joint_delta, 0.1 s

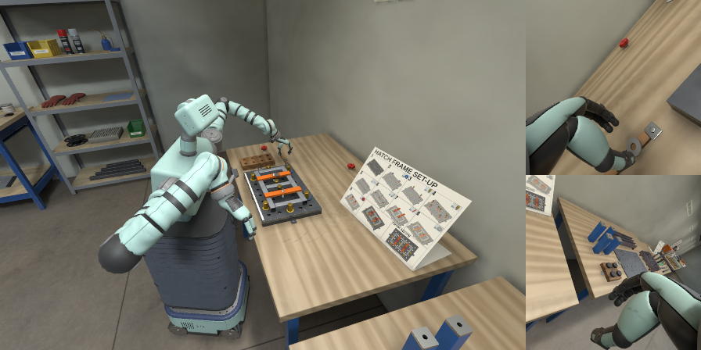R joints 157 118 -105 138 -145 137 -150, 363 -378 240, 0 -1 -100, 76 -65 1, 45, tips 13 10 104, 18 68 105, 3 68 105. L joints 90 116 -96 119 78 -47 70, 460 482 29, 0 -1 -100, -95 -31 1, 40, tips 13 -13 104, 18 -66 105, 3 -66 105. Torso joints 163. Base. Camera 494 -887 762, -11 83 -54, 99 9 -5

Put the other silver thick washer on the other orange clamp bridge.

R500500501500499501499500t500500500m500501500 L490491494493468499543499t500500500i500500500m500500500 B500500500
